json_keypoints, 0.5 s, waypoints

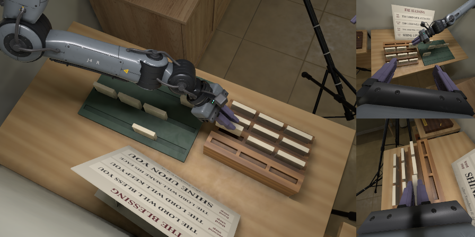R 435 -186 168, 68 25 -69, 35 -94 0, 13. L 438 115 407, -5 -78 -63, -100 2 5, 94. Base. Camera 587 -453 998, -30 19 -94, 66 75 -6
{"right": {"points": [353.9, -216.1, 250.7, 429.6, -171.1, 167.6, 441.0, -201.7, 167.8]}, "left": {"points": [444.0, 208.2, 482.2, 381.2, 116.1, 409.9, 495.1, 113.7, 404.0]}, "base": [0.0, 0.0, 0.000]}

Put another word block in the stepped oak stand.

{"right": {"points": [364.1, -214.0, 234.4, 442.0, -174.9, 151.4, 448.9, -193.7, 151.4]}, "left": {"points": [444.3, 207.5, 482.3, 381.5, 115.3, 410.1, 495.3, 112.9, 404.2]}, "base": [0.3, -0.4, 0.000]}
